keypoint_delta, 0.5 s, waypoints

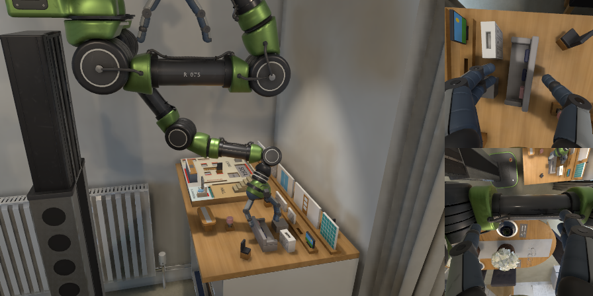R -107 47 793, 0 100 0, 97 0 23, 126, tips 0 -75 146, 12 74 147, -12 74 147. L 157 704 1043, 19 93 -31, -96 12 -24, 78, tips 0 48 145, 12 -47 147, -12 -47 147. Base. Camera 1636, 0 37 93, 100 -1 0

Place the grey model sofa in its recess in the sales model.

R500500500500500501500500501 L499540499517498502486501496t500491500i500509500m500508500 B500500500
